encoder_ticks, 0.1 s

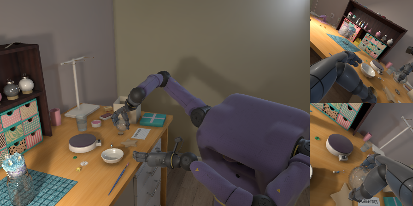R joints 30 116 4 118 82 -97 105, 497 -520 111, -1 0 -100, 18 -98 -1, 61, tips 17 1 106, 26 77 107, 7 77 107. L joints 97 -1 -76 91 35 -33 118, 557 -257 94, -28 -92 -26, -96 29 0, 83, tips 17 11 104, 26 -92 107, 7 -92 107. Torso joints 57. Camera 1178 470 682, -63 -69 -36, -74 67 0
2386,3369,2098,3391,2986,944,3243,61,17,1,106,26,77,107,7,77,107,3149,2034,1181,3088,2444,1678,3393,83,17,11,104,26,-92,107,7,-92,107,57

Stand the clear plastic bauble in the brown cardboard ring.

2345,3386,2164,3451,3007,979,3242,46,17,5,106,26,75,107,7,75,107,3149,2034,1181,3088,2445,1678,3393,83,17,11,104,26,-92,107,7,-92,107,57
